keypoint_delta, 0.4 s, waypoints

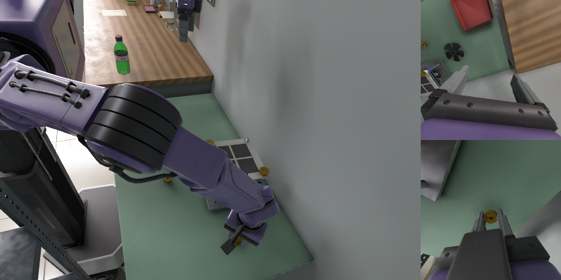R 161 658 255, -1 100 0, 88 1 -48, 29. L -43 349 875, 0 100 0, 17 0 99, 94. Base. Camera 696, 9 71 69, 99 -13 0

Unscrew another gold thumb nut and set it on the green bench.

R500524500496499512505499486 L500500500 B500500500
